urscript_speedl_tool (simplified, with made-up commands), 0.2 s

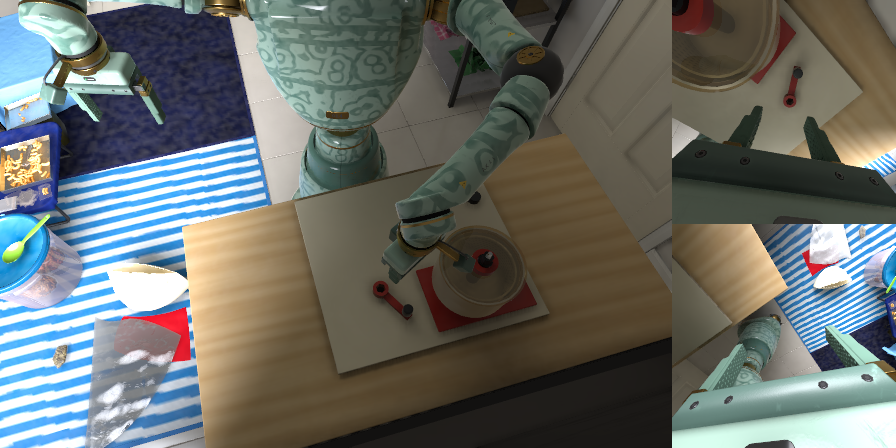R -395 565 517, 0 100 0, -100 0 8, 110. L 113 744 289, -1 100 1, -74 0 -68, 59. Base. Camera 940, -3 89 45, 100 3 0

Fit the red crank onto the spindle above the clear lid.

right: speedl(in_tool([0.000, 0.000, 0.000, 0.00, 0.00, 0.00]), a=5)
right: rq_move(0)
left: speedl(in_tool([-0.082, 0.068, 0.208, 0.01, -0.02, -1.34]), a=5)
left: rq_move(119)
set_base([0.000, 0.000, 0.00])
